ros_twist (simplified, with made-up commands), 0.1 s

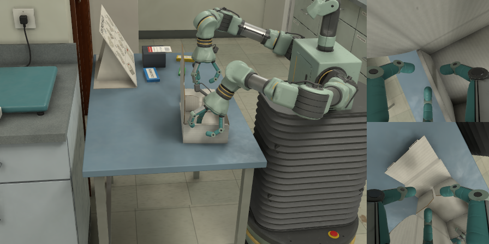R 502 -48 110, 2 8 -100, -29 95 7, 53, tips 0 -34 136, 30 17 135, -30 17 135. L 566 249 64, 50 -2 -86, -7 -100 -2, 55, tips 0 35 135, 34 -16 133, -30 -17 134. Base. Camera 852 1620 867, -14 -86 -49, -99 15 3

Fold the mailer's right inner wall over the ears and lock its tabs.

right_twist: {linear: {x: -0.114, y: -0.125, z: -0.021}, angular: {x: 0.25, y: -0.18, z: 1.03}}
right_gripper: {position: 0.050}
right_thumb: {thumb_x: 0.000, thumb_y: 0.011, thumb_z: 0.012}
right_index: {index_x: -0.029, index_y: -0.020, index_z: -0.004}
right_middle: {middle_x: 0.024, middle_y: -0.021, middle_z: -0.003}
left_twist: {linear: {x: -0.069, y: -0.180, z: 0.031}, angular: {x: 0.16, y: 0.98, z: -0.78}}
left_gripper: {position: 0.052}
left_thumb: {thumb_x: 0.000, thumb_y: 0.000, thumb_z: 0.000}
left_index: {index_x: 0.000, index_y: 0.000, index_z: 0.000}
left_middle: {middle_x: 0.000, middle_y: 0.000, middle_z: 0.000}
cmd_vel: {linear: {x: 0.000, y: 0.000}, angular: {z: 0.00}}
